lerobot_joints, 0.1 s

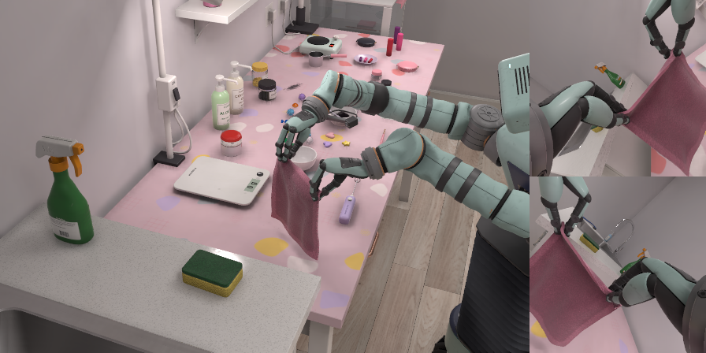R joints 116 67 -51 80 86 -64 41, 796 -189 212, 47 17 -87, 82 30 50, 1, tips 11 29 105, 17 43 106, 4 42 107. L joints 135 39 -72 65 75 -63 65, 796 -42 210, 47 -17 -87, -82 30 -49, 0, tips 13 -31 106, 19 -42 105, 2 -40 106. Torso joints 15. Camera 1295 818 917, -34 -76 -56, -92 40 1
{"right_j1.pos": 115.9, "right_j2.pos": 66.9, "right_j3.pos": -50.7, "right_j4.pos": 79.5, "right_j5.pos": 86.3, "right_j6.pos": -63.5, "right_j7.pos": 41.0, "right_grip.pos": 1, "right_thumb_x.pos": 11.3, "right_thumb_y.pos": 29.0, "right_thumb_z.pos": 105.4, "right_index_x.pos": 16.6, "right_index_y.pos": 42.7, "right_index_z.pos": 105.6, "right_middle_x.pos": 4.2, "right_middle_y.pos": 42.2, "right_middle_z.pos": 106.8, "left_j1.pos": 135.0, "left_j2.pos": 38.9, "left_j3.pos": -72.5, "left_j4.pos": 65.3, "left_j5.pos": 75.1, "left_j6.pos": -62.9, "left_j7.pos": 65.4, "left_grip.pos": 0, "left_thumb_x.pos": 13.1, "left_thumb_y.pos": -30.8, "left_thumb_z.pos": 105.6, "left_index_x.pos": 18.6, "left_index_y.pos": -41.6, "left_index_z.pos": 105.4, "left_middle_x.pos": 2.4, "left_middle_y.pos": -39.8, "left_middle_z.pos": 106.1, "t1.pos": 15.4}

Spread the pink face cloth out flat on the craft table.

{"right_j1.pos": 115.9, "right_j2.pos": 66.9, "right_j3.pos": -50.7, "right_j4.pos": 79.5, "right_j5.pos": 86.3, "right_j6.pos": -63.5, "right_j7.pos": 41.0, "right_grip.pos": 0, "right_thumb_x.pos": 13.9, "right_thumb_y.pos": 44.3, "right_thumb_z.pos": 100.7, "right_index_x.pos": 16.4, "right_index_y.pos": 33.7, "right_index_z.pos": 102.0, "right_middle_x.pos": 3.8, "right_middle_y.pos": 36.1, "right_middle_z.pos": 103.6, "left_j1.pos": 135.0, "left_j2.pos": 38.9, "left_j3.pos": -72.5, "left_j4.pos": 65.3, "left_j5.pos": 75.1, "left_j6.pos": -62.9, "left_j7.pos": 65.4, "left_grip.pos": 0, "left_thumb_x.pos": 13.5, "left_thumb_y.pos": -47.3, "left_thumb_z.pos": 99.9, "left_index_x.pos": 17.3, "left_index_y.pos": -33.6, "left_index_z.pos": 101.7, "left_middle_x.pos": 3.9, "left_middle_y.pos": -34.2, "left_middle_z.pos": 102.9, "t1.pos": 15.4}
